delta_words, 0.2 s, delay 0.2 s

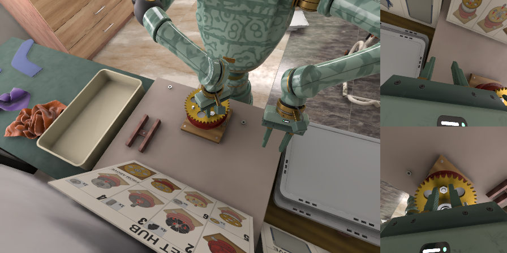R 29 606 398, 0 100 0, -89 0 -45, 25. L 209 570 240, -15 90 -41, -94 0 35, 40. Base. Camera 755, -8 87 49, 100 9 0

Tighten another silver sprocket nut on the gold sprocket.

R right 0 ccw 54 L right 0 B500500500
